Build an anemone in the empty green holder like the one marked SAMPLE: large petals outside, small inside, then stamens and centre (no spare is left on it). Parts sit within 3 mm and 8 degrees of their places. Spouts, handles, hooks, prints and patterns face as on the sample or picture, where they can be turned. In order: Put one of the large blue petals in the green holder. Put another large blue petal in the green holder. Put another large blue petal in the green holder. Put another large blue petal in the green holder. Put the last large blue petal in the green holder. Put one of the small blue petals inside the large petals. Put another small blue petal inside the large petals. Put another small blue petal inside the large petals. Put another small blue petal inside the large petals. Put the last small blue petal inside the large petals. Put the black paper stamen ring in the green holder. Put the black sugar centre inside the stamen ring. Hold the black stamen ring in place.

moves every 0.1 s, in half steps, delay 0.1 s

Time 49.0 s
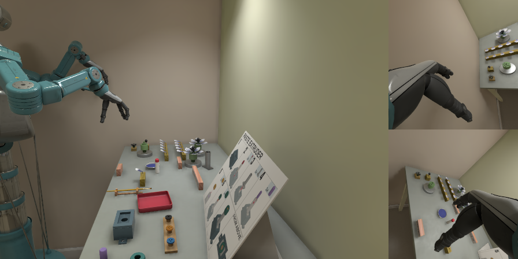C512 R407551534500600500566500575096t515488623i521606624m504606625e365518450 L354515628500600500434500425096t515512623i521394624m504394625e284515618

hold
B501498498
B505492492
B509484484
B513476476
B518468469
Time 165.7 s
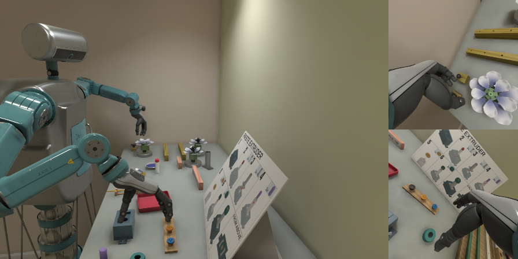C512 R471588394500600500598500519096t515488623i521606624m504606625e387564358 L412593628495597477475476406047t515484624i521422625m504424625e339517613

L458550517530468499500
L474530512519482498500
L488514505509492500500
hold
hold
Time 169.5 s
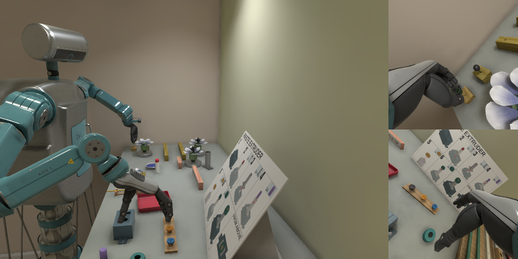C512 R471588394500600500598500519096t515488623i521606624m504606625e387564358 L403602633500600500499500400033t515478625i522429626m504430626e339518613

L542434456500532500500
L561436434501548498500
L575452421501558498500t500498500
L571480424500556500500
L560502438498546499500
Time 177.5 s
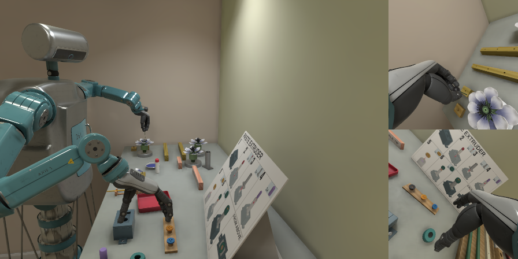C512 R471588394500600500598500519096t515488623i521606624m504606625e387564358 L423582622499600503467502406011t515467624i521441626m504440625e345521615

L504510446501534503500
L503520472499518502500t502497499
L501520489498506499500
L501512498498502499500
hold
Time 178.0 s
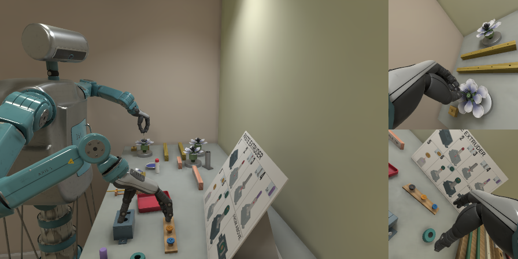C512 R471588394500600500598500519096t515488623i521606624m504606625e387564358 L425583610500600504444503418011t515467624i521441626m504440624e344521615

hold
L500500500
hold
L500502500502500501500
L501506503
L501508503
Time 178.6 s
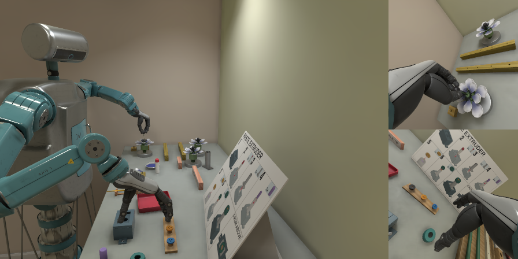C512 R471588394500600500598500519096t515488623i521606624m504606625e387564358 L424584610499600504443503418011t516467624i521441626m504440624e344521615

L501506503
L501506503
L498506504
L499504502
hold
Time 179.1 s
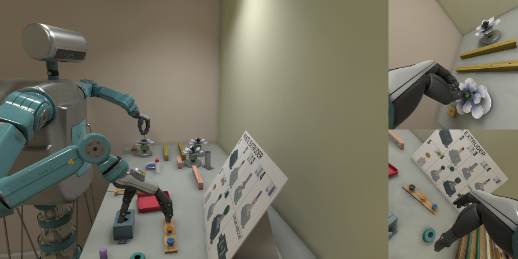C512 R471588394500600500598500519096t515488623i521606624m504606625e387564358 L425585611499600504443503418011t516467624i521441626m504440624e344521615

L500500500
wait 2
L500504500
L501510498
L499518497
L500522500
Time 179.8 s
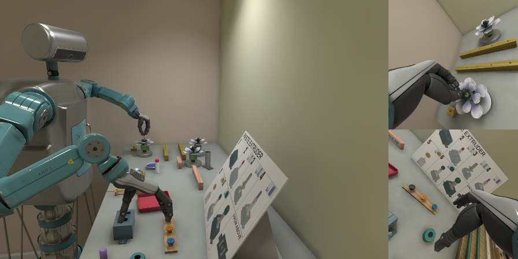C512 R471588394500600500598500519096t515488623i521606624m504606625e387564358 L425587610499600504443503418011t516467624i521441626m504440624e345521615

L500524500
L500524500
L500520500t500497500
L500512500
L500506500
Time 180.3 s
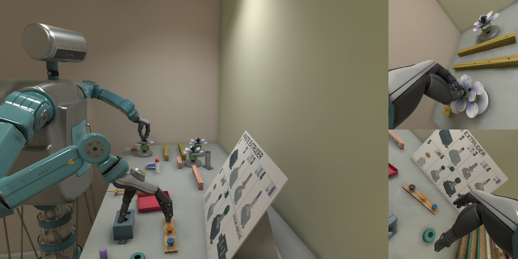C512 R471588394500600500598500519096t515488623i521606624m504606625e387564358 L424592610499600504443503418011t516467624i521441626m504440624e346523616

hold
hold
Lt500499499i500502499
Lt500501500i500501500
Li500499500m500499500
Lt500502500i500498500m500498500
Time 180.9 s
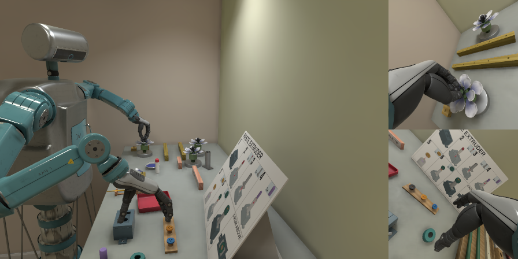C512 R471588394500600500598500519096t515488623i521606624m504606625e387564358 L424593610499600504443503418012t515468624i521441625m504440624e346523616

Lt500502500i500497500m500497500
Lt500503500i500496500m500496500
Lt500503500i500496500m500498500
Lt500503500
L500496500t500501500i500497500
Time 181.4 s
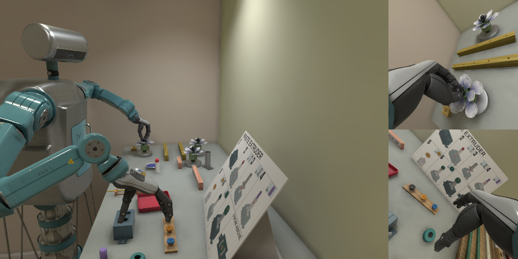C512 R471588394500600500598500519096t515488623i521606624m504606625e387564358 L424593610499600504443503418019t515471624i521437625m504437624e346523616

L500488500i500499500m500499500
L500474500m500499501
L501460498t500499500
L501448498
L500444500
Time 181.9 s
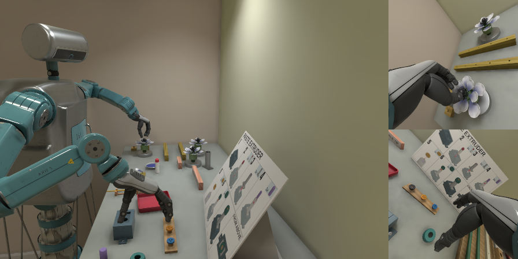C512 R471588394500600500598500519096t515488623i521606624m504606625e387564358 L424588610499600504443503418021t515472624i521435625m504436625e345521615

L499444502
L500446500
L500454500
L500468500
L500482500
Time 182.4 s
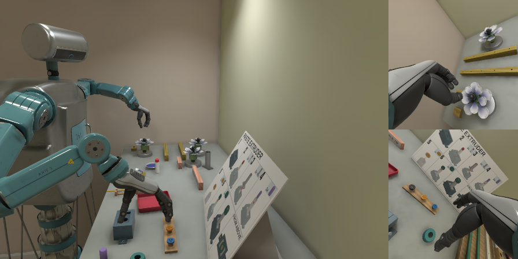C512 R471588394500600500598500519096t515488623i521606624m504606625e387564358 L424574610499600505443503418021t515471624i521435625m504436625e342519614

hold
hold
hold
hold
hold
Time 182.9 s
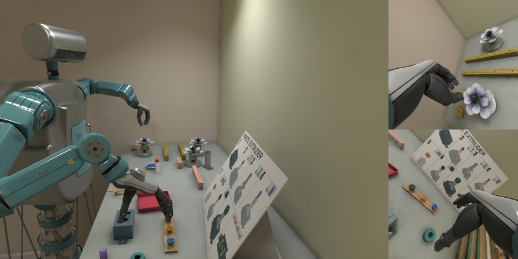C512 R471588394500600500598500519096t515488623i521606624m504606625e387564358 L424571610499600505443503418021t515471624i521435625m504436625e342519614

hold
hold
hold
hold
hold
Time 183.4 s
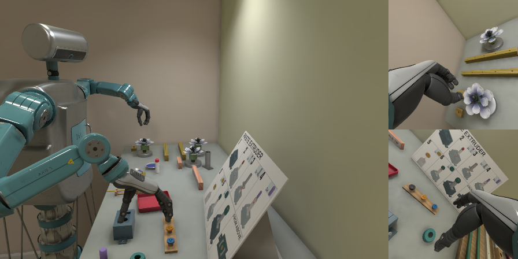C512 R471588394500600500598500519096t515488623i521606624m504606625e387564358 L424572610499600505443503418021t515471624i521435625m504436625e342519614

done
